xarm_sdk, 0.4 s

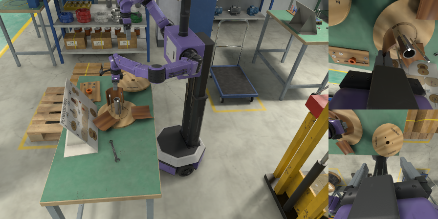R 403 -135 1297, 0 0 -100, 0 -100 0, 94. L 544 71 1025, 12 -2 -99, 12 99 -1, 7. Base. Camera 656 1408 1981, -25 -71 -66, -95 30 3
right.set_servo_cartesian([402.5, -134.6, 1296.7, -180.0, 0.0, 0.0])
right.set_gripper_position(850)
left.set_servo_cartesian([543.6, 71.4, 1025.5, -179.7, 6.8, 173.4])
left.set_gripper_position(60)
base.move(0.0, 0.0, 0.0)

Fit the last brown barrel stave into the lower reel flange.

right.set_servo_cartesian([402.2, -135.4, 1296.7, -180.0, 0.1, -0.1])
left.set_servo_cartesian([542.4, 83.8, 1016.6, -179.7, 6.8, 173.0])
left.set_gripper_position(54)
base.move(-0.1, 0.0, 0.0)
